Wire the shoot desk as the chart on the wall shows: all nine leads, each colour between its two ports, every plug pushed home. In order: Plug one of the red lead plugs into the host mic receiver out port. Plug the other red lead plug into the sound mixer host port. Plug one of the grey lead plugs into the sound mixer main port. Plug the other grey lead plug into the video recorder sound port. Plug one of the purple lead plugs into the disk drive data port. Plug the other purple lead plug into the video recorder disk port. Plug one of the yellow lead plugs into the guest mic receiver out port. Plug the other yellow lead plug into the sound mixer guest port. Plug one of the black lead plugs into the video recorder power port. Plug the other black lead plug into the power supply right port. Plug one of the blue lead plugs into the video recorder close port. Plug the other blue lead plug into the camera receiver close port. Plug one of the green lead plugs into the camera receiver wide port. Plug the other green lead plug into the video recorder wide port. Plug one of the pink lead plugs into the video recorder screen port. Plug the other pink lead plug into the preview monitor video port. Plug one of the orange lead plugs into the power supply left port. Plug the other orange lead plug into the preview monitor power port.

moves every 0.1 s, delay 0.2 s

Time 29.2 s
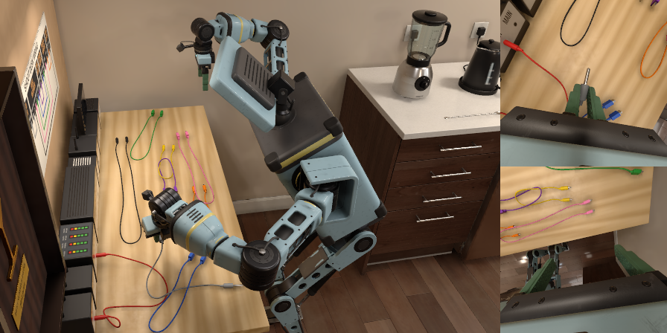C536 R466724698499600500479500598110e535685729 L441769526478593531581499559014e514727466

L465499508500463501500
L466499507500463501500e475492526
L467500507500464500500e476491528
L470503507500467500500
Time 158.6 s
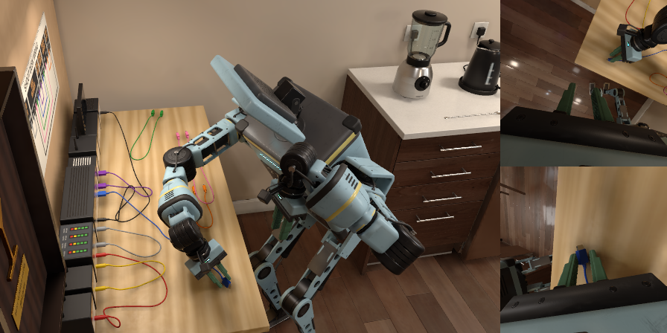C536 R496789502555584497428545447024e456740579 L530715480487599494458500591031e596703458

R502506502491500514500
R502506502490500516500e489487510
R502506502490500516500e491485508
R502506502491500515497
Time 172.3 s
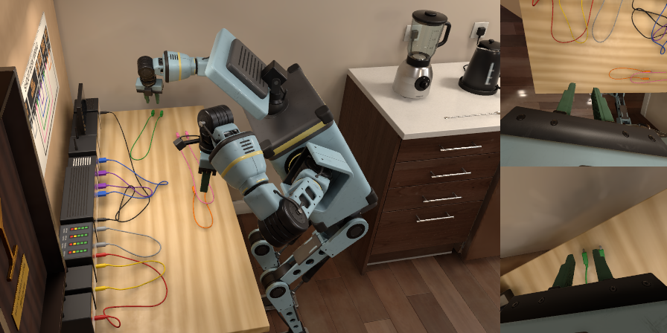C536 R405779751503594534600499493034e481728740 L480715524486599500499500600031e531703476

R500500500500500500500
hold
hold
hold
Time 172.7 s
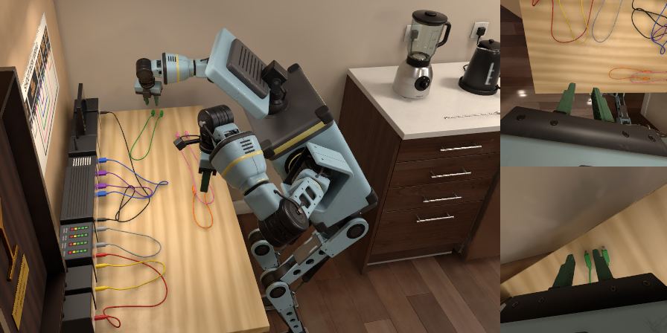C536 R404781752504594534599500490034e479729739 L480715524486599500499500600031e531703476

hold
R502503497501500506488
R504507494502501512500
R508510493502502516500
R508511492502501518500
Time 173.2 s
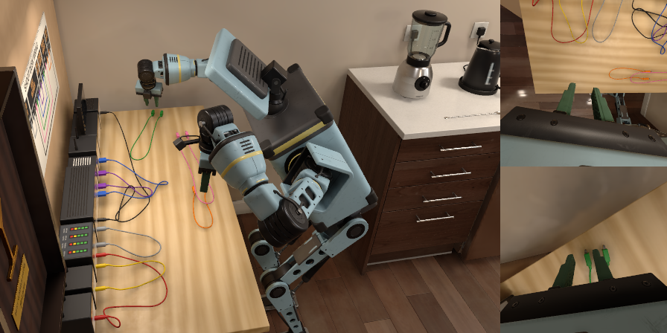C536 R405782751498594535599506490027e481729740 L480715524486599500499500600031e531703476

R506511493502501514500
R503510495501501508500
R501510498500500504500
R500511500
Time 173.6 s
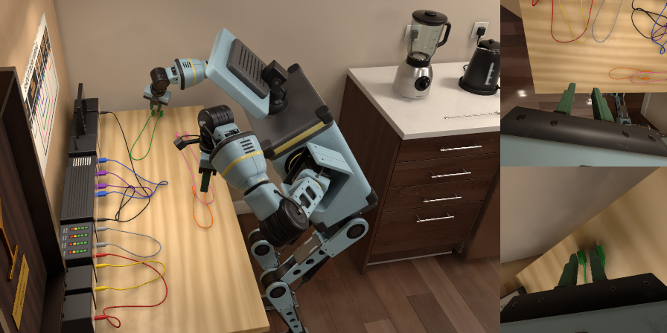C536 R408787748478590538595529488022e494730748 L480715524486599500499500600031e531703476

R498507501500500504500
R495508501501500508500
R493510502502500511500
R494512502502500510500
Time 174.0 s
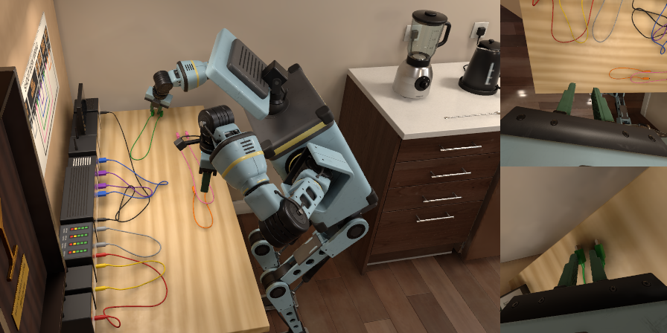C536 R407788748472588538593535488022e495730749 L480715524486599500499500600031e531703476

R496512502500500499500
R499510502498500488500
R498507502497500483500
R497507502497500481497e470502485
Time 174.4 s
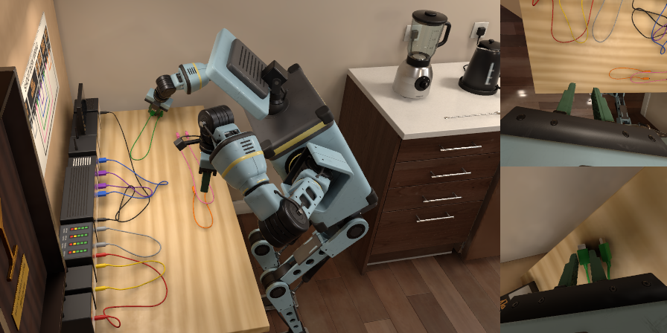C536 R404790748465585539590542489021e497730750 L480715524486599500499500600031e531703476

R497506502497500481500e469501483
R497506502498500482500e469503481
R497505501498500484500e472502481
R498504500498499487500
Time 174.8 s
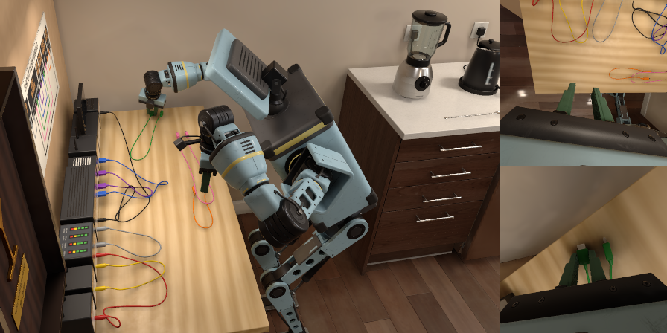C536 R404791748490593535598516487020e486731744 L480715524486599500499500600031e531703476

R498503500499499493500
R499502500500500498490
R499502500500500500490
R499502499500500500490
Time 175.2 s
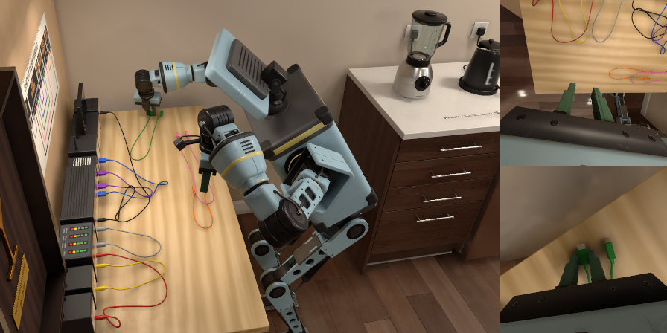C536 R403792748504594534599500487020e477732737 L480715524486599500499500600031e531703476

hold
hold
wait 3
R498489497499497500500
R497474494499495500500
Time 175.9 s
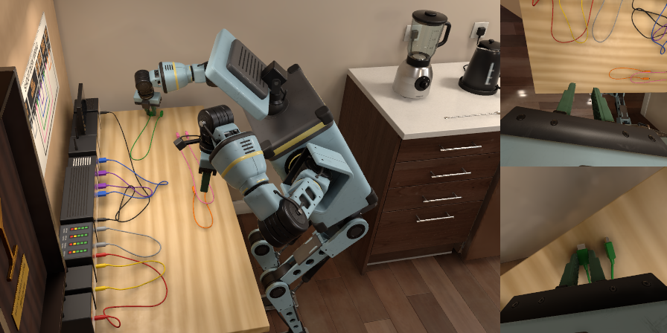C536 R403792748504594534599500487019e477732737 L480715524486599500499500600031e531703476

R497461491500493500500
R496458486501490500500
R492466477500484500500
R488478467500478499500
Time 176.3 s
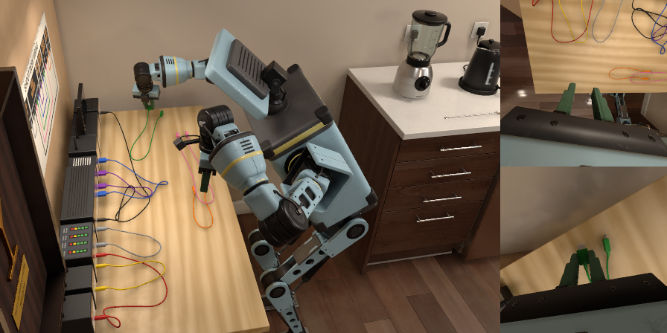C536 R402780745501594534600500496019e478729738 L480715524486599500499500600031e531703476

R485488455500472499500
R483495447500468500500e492496493
R481499443500465500500e489497490
R480498441500464500500e486499487
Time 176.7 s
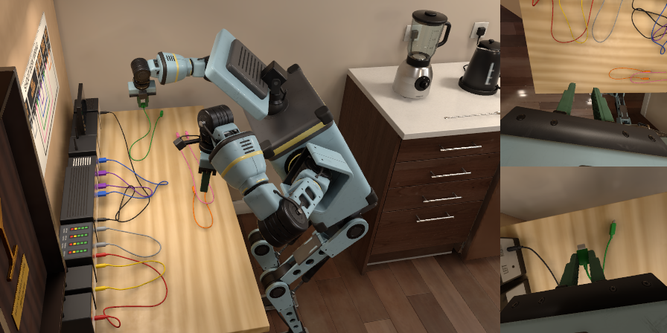C536 R397771729490594533595500531019e476726736 L480715524486599500499500600031e531703476

R481499439500464500500e486499486
R481498439500464501500
R481498438499463501500
R482499439499463500500
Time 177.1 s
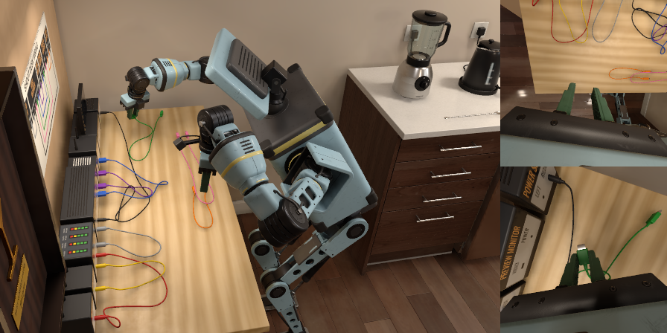C536 R389770699472594521560499580019e469725729 L480715524486599500499500600031e531703476

R482498440500464500500
R483499441500466500500e480498473
R486504449500470500500e484500476
R488508458500476501500e488503480
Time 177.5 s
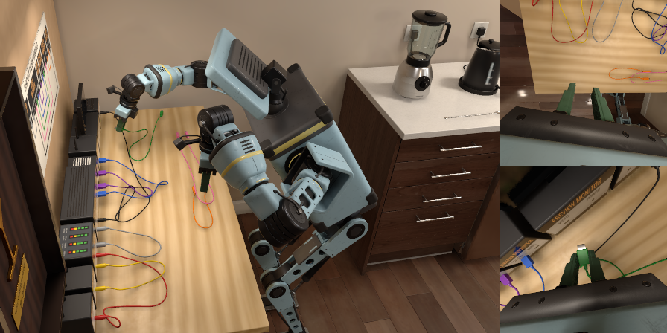C536 R383770676466594506517500599019e463726721 L480715524486599500499500600031e531703476

R492514470499483501500
R495518479499489500500
R496520485500493500500
R497518490500496500500
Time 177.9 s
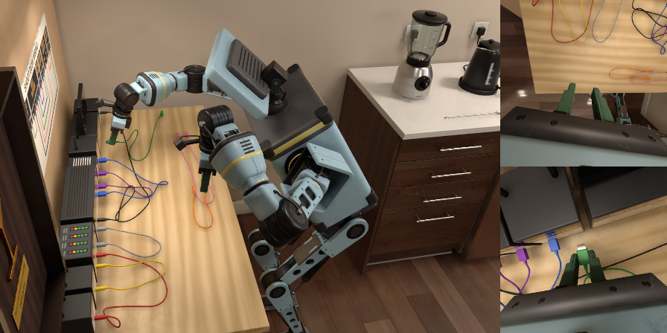C536 R379774660465594495484500599019e457727712 L480715524486599500499500600031e531703476

R499512494
hold
hold
hold
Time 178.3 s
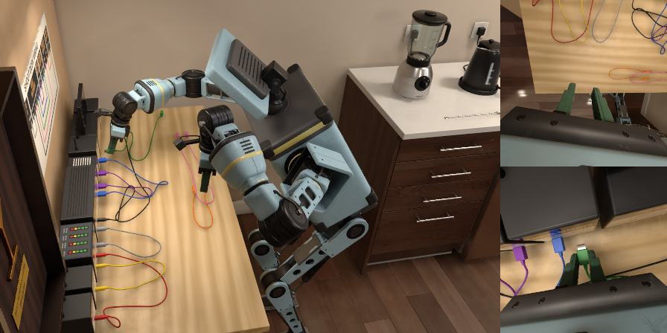C536 R378781655466594493479500598019e456731709 L480715524486599500499500600031e531703476

R499501501
R497502500500500501500
R496504500
R496504500
R496504500
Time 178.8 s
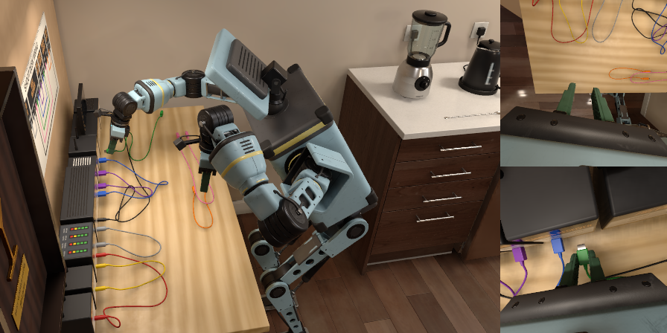C536 R377781656465593493479500598019e456731708 L480715524486599500499500600031e531703476

R496502499
R495501499500500501500
R495500499
R495500499
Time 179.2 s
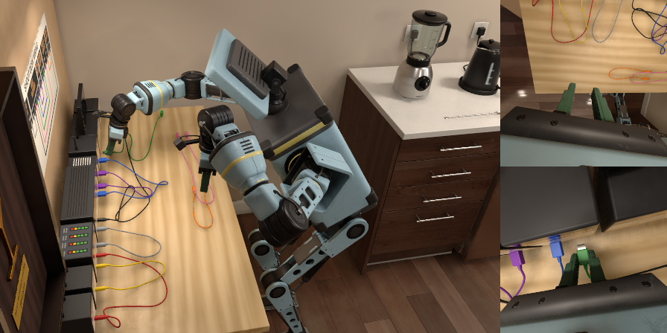C536 R376782656465593493479500598019e455732707 L480715524486599500499500600031e531703476

R495501499
R495501499
R495501499
R495500499
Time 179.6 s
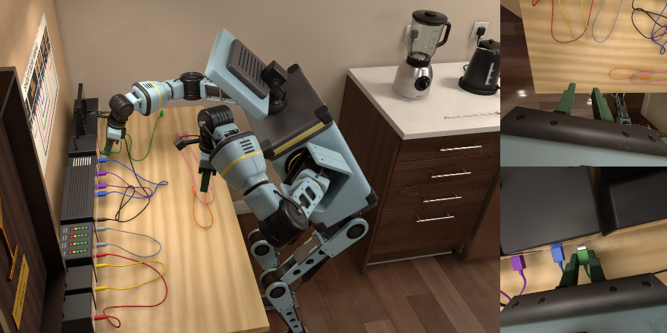C536 R373783655464593493479500598019e454732705 L480715524486599500499500600031e531703476

R495500499
R494499499
R493499499
R492499500
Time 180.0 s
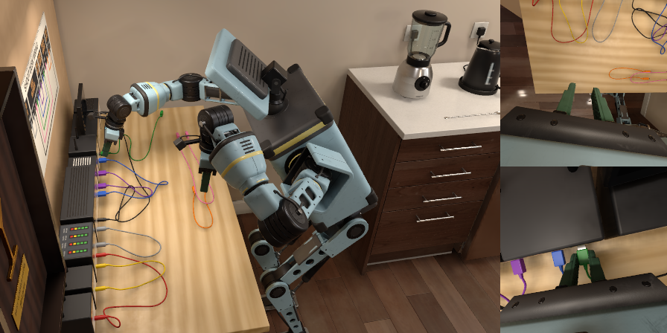C536 R372783655465594493479500598019e454732702 L480715524486599500499500600031e531703476

R491499500
R490499499
R490499499
R489499499
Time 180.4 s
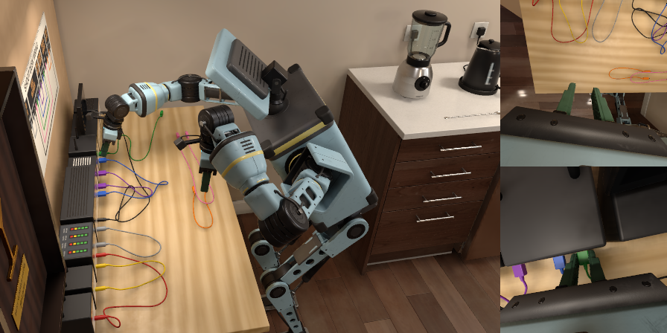C536 R370783654466594493479500598019e453732700 L480715524486599500499500600031e531703476

hold
R498502500500500500500
R498501500500500502500
R497501499
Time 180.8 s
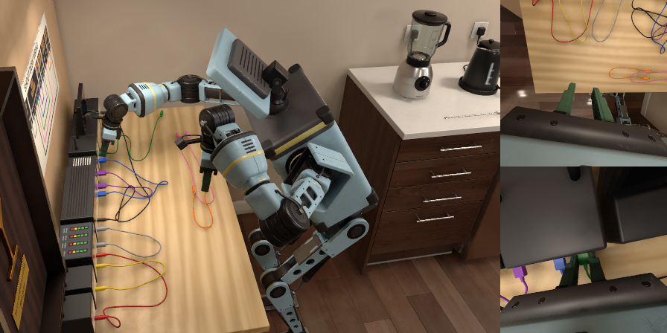C536 R370783654467594493479500598019e453732699 L481715524486599500499500600031e531703476

hold
hold
hold
R499499499499500502500
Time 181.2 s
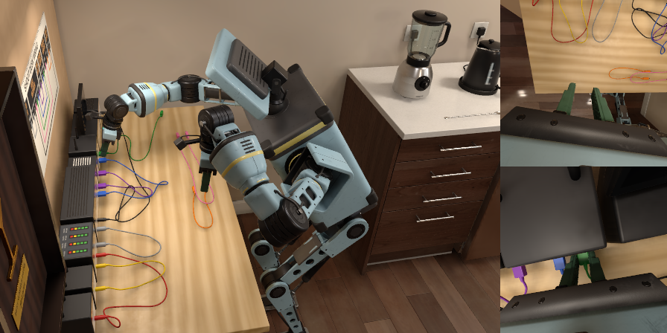C536 R370783654466594493479499598019e453732700 L480715524486599500499500600031e531703476

R502499500
hold
R502499500
hold
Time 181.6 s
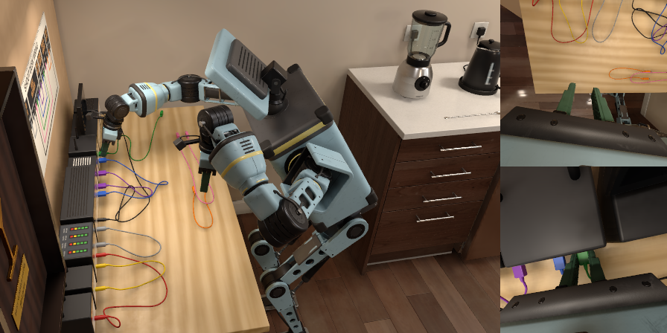C536 R370783654465593493479500598019e453732702 L480715524486599500499500600031e531703476

hold
R500500500500500500500
hold
hold
hold
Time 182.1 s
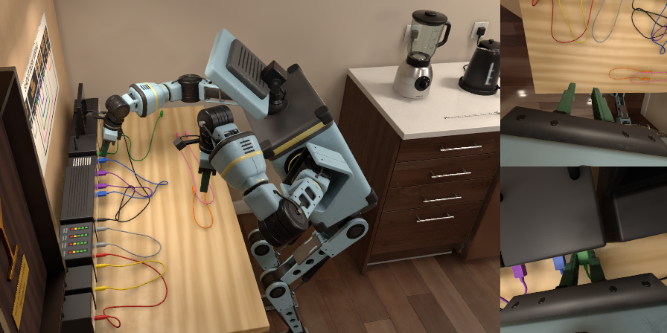C536 R370783654464593493479500598019e453733702 L480715524486599500499500600031e531703476

R501500500500500500515
R501500500500500500512
hold
hold
hold
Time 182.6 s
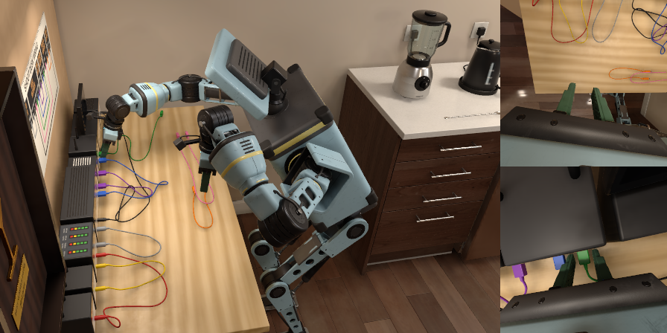C536 R370783654464593492479500598033e453733702 L480715524486599500499500600031e531703476

hold
R500499501
R502489504500502500500
R505476508500504500500
R509470518500510500500
R514472528500516499503
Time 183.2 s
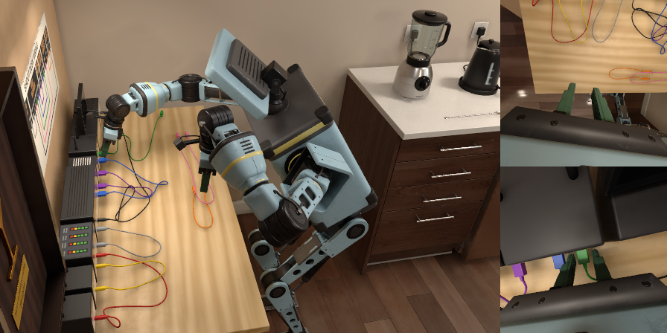C536 R371782655464593493480500598031e454732703 L480715524486599500499500600031e531703476

R518481539500522499500
R522491548500528500500
R525498556500533500500e520496533
R528500561500535500500e524496534
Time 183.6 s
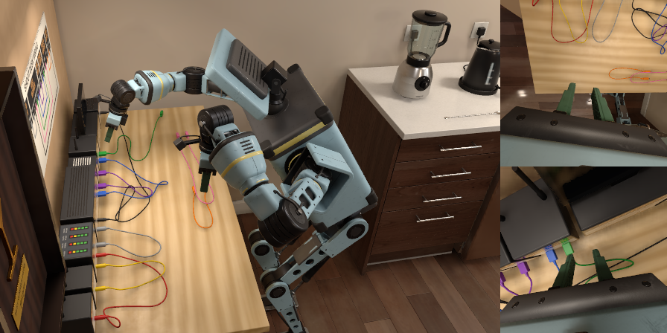C536 R376770666464593501502500600034e457727712 L480715524486599500499500600031e531703476

R530500563500537500500e524498531
R531500563500538499500e526499529
R531501562500537499500
R532501562500537499500
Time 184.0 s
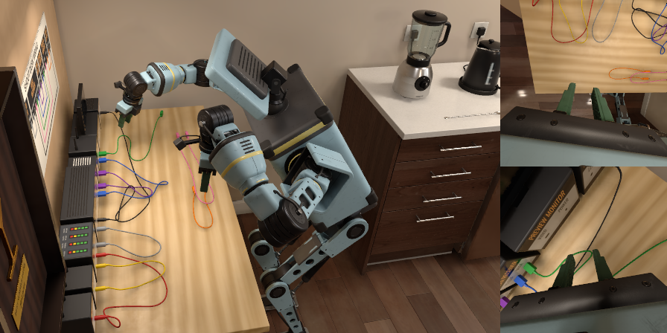C536 R387769693468593519552501586034e467726727 L480715524486599500499500600031e531703476

R532501562500538500500
R532500562500538500500
R530501557500535499500
R527503551500531499500
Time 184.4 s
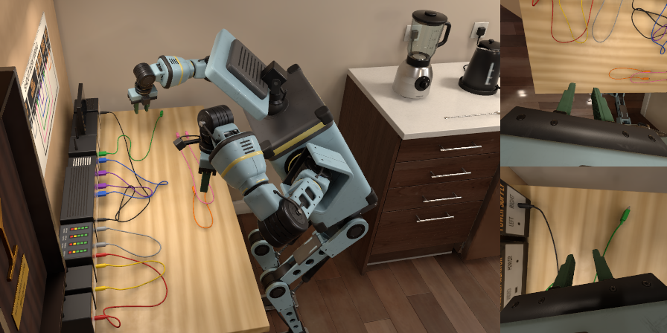C536 R402770723486593533592501538034e480727739 L480715524486599500499500600031e531703476

R522510542501525500500
R518518533501519500500e513501508
R512523523500512500500e508502505
R508523515500507500500e507503504
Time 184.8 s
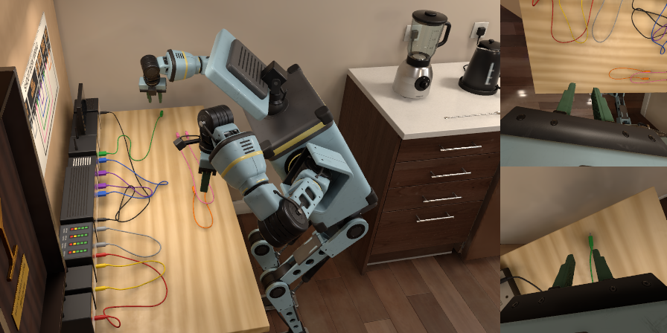C536 R411772743500593536600500499034e485728743 L480715524486599500499500600031e531703476

R504516507500503500500
hold
R500500500
hold
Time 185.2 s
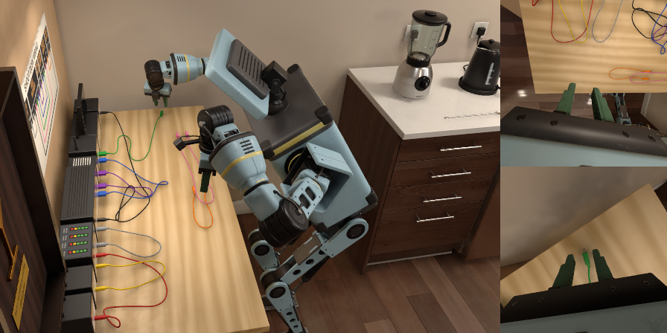C536 R415781750504593536599500486034e488729745 L480715524486599500499500600031e531703476

R500500500500500499488
R498503499500500496500
R496507498499499491500
R494510497498498486500
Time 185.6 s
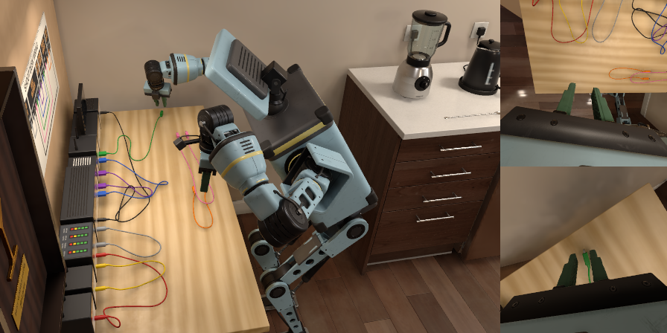C536 R415781750506593536599499486022e488729745 L480715524486599500499500600031e531703476

R494511496497498484500
R495510496498498487500
R498510498499499492500
R500510499
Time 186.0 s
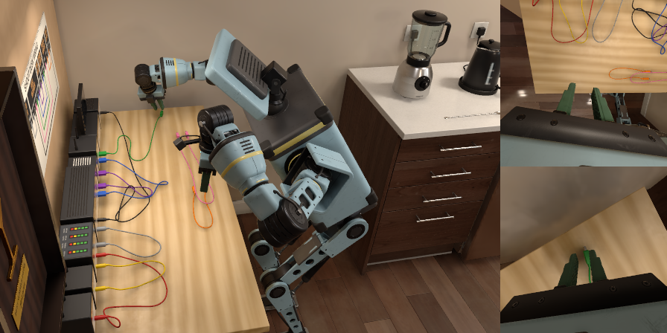C536 R412785748525591533597477489022e475731736 L480715524486599500499500600031e531703476

R500510500500500499500
R502507500500500495500
R506508499499500488500
R508510499498500485500
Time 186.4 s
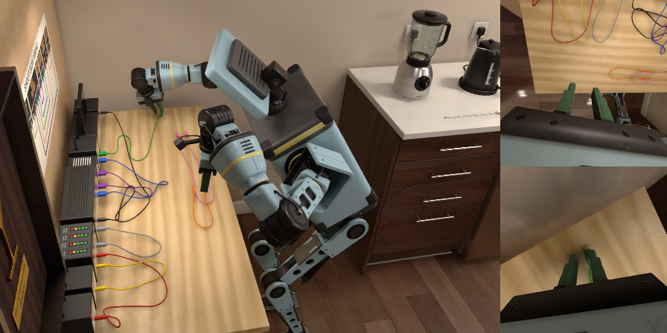C536 R412788748529590533596473489022e473732734 L480715524486599500499500600031e531703476

R507512499498500487500
R504511500499499497500
R502509500501499508500
R504507500502500515500
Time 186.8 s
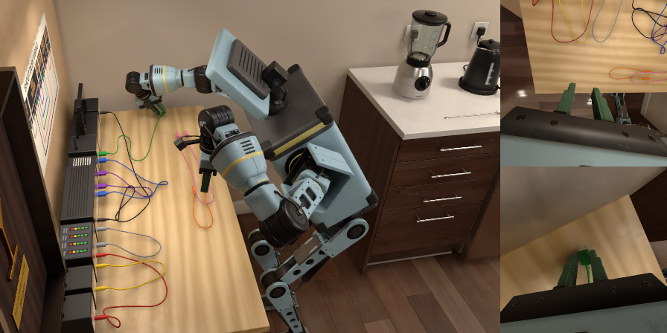C536 R416790748546583532589455490021e467734726 L480715524486599500499500600031e531703476

R504506500502500518500
R504506500502500518497
R503506499502500518500
R503505499501500516500
